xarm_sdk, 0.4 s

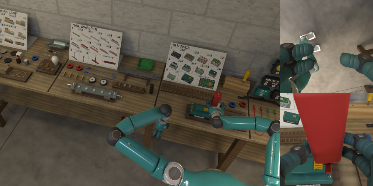R 640 17 210, 92 -2 -38, -2 -100 1, 35, tips 0 -26 145, 12 26 146, -12 26 146. L 344 324 172, 0 0 -100, 93 -36 0, 33, tips 0 26 129, 12 -24 131, -12 -24 131. Base. Camera -485 337 1485, 64 10 -76, 22 -97 6
right.set_servo_cartesian([639.8, 16.9, 209.6, 178.9, -67.7, 0.0])
right.set_gripper_position(236)
right.move_thumb(0.0, -25.9, 144.9)
right.move_index(11.5, 26.0, 146.0)
right.move_middle(-11.5, 26.4, 145.9)
left.set_servo_cartesian([344.1, 323.8, 172.1, 179.8, -0.2, 68.8])
left.set_gripper_position(223)
left.move_thumb(0.0, 26.1, 129.2)
left.move_index(11.5, -24.0, 130.6)
left.move_middle(-11.5, -24.1, 130.7)
base.move(0.0, 0.0, 0.0)

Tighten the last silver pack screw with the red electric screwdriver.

right.set_servo_cartesian([639.4, 16.0, 203.8, 179.2, -67.1, -0.6])
right.set_gripper_position(134)
right.move_thumb(0.0, 9.8, 128.1)
right.move_index(11.5, -7.4, 131.0)
right.move_middle(-11.5, -5.7, 132.5)
left.set_servo_cartesian([344.5, 323.5, 171.7, 179.8, -0.2, 68.8])
left.set_gripper_position(227)
left.move_thumb(0.0, 26.0, 129.3)
left.move_index(11.5, -24.3, 130.7)
left.move_middle(-11.5, -24.3, 130.7)
